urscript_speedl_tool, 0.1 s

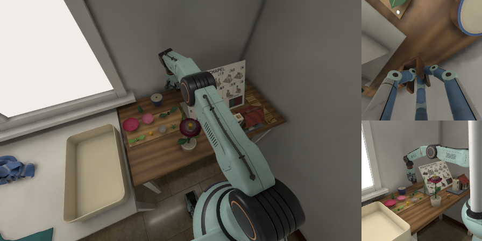R -33 661 705, 15 97 19, -59 -7 80, 2, tips 0 -9 145, 11 6 146, -6 1 145. Base. Camera 763, 0 84 54, 100 0 0

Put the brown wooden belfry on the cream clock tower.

speedl(in_tool([-0.113, 0.002, -0.231, 0.04, 0.05, -0.10]), a=5)
rq_move(255)
set_thumb([0.000, 0.000, 0.000])
set_index([0.000, 0.000, 0.000])
set_middle([0.000, 0.000, 0.000])
set_base([0.000, 0.000, 0.00])
